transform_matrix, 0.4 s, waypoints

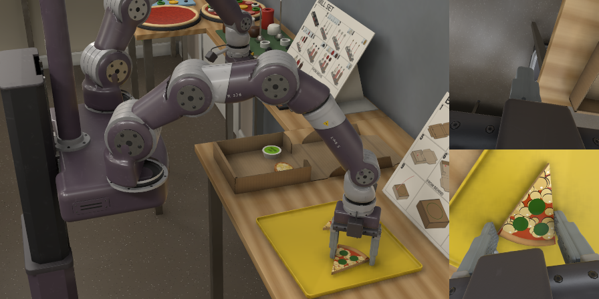R 502 -355 958, -1 0 -100, -83 55 1, 76. L 458 332 1064, 0 0 -100, -1 -100 0, 0. Base. Camera -118 -1418 1896, 25 84 -49, 96 -30 -1
right matrix: -0.555 -0.832 -0.009 0.502 -0.832 0.555 -0.001 -0.355 0.006 0.007 -1.000 0.958; gripper: 0.076
left matrix: 1.000 -0.007 -0.003 0.458 -0.007 -1.000 0.002 0.332 -0.003 -0.002 -1.000 1.064; gripper: 0.000
base: 0.000 0.000 0.000

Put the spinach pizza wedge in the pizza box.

right matrix: -0.566 -0.824 -0.007 0.503 -0.824 0.566 0.005 -0.355 0.000 0.009 -1.000 0.985; gripper: 0.072
left matrix: 1.000 -0.007 -0.005 0.458 -0.007 -1.000 -0.005 0.333 -0.005 0.005 -1.000 1.063
